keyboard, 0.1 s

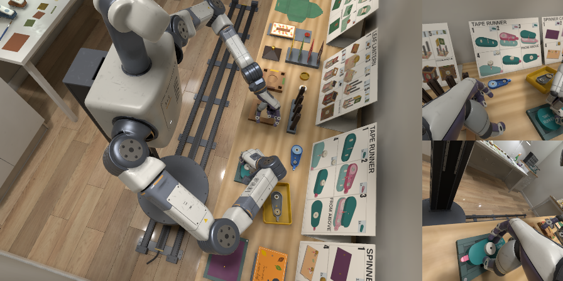R 150 1092 429, 0 100 0, -50 0 87, 36, tips 15 21 124, 23 72 125, 6 72 125, -10 41 66, -21 39 60. L 239 1025 611, -12 83 -55, -97 3 25, 39, tips 15 -10 124, 15 -84 125, 6 -44 74, -10 -40 66, -21 -39 59. Base. Camera 1942, 0 89 45, 100 0 0

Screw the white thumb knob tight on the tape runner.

R> f1 q12 L> x1
